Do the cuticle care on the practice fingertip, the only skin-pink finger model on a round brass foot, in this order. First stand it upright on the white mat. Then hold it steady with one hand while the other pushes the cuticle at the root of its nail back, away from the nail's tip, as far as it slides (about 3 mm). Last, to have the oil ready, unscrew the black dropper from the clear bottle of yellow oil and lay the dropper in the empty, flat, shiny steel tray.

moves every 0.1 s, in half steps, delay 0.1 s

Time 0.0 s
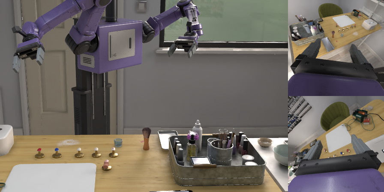C518 R388593636509551414407534511094e454527705 L546597723456543421415507552094e566551848

hold
R500500498
R502502492498502494500
R505508480499506488500
R510514466497510476500
R515522451496514466500
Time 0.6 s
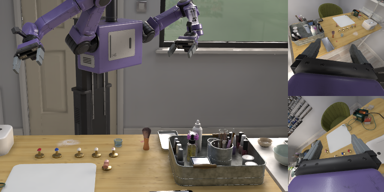C518 R389594633509550414409539513094e454527704 L546597724456543421415507552094e566551848

R523530435494518452500e478508467
R530540421491524439500e470510460
R539548410492530425500
R547558402491534409500
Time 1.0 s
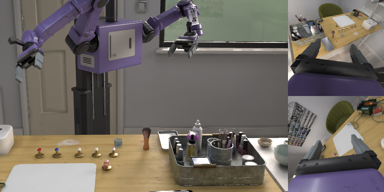C518 R393600621513543411427565521094e450529698 L546597724456543421415507552094e566551848

R555566399491540395500
R563576399490544379500e453532438
R567582401491550365500e451538437
R571588407492556349500e447542435
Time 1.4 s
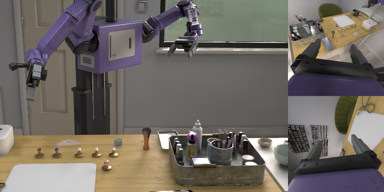C518 R403611605514529405485595527094e443533688 L546597723456543421415507552094e566551848

R572590418492562337500e443546439
R574594430493568325500e441548443
R571598444493576315500e439552447
R570600460494582305500e436554451
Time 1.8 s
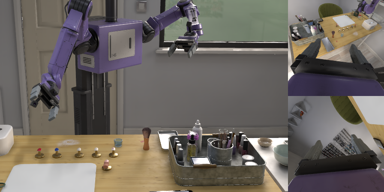C518 R414626592500517401575565512094e433541678 L546597723456543421415507552094e566551848

R569602475494590301500e434556457
R571602490492596299500e434560461
R574596504494604301500e434556469
R579588516496610308500e433554475
